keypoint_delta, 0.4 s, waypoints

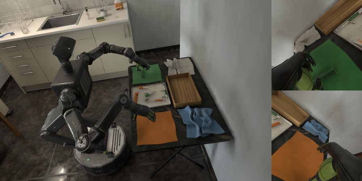R -81 904 753, 0 100 0, 100 0 0, 96, tips 15 -12 123, 21 106 124, 4 106 125, -13 107 122, -28 104 102. L -77 985 1348, -1 100 0, -100 -1 -4, 24, tips 16 -20 106, 17 -74 108, 6 -44 74, -10 -40 66, -22 -39 59. Base. Camera 1029, -10 66 74, 99 15 0

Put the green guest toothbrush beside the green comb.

R500500500500500500500500500 L509470483501501501501501500t500500500i500501500m500500499r500500499l500500500
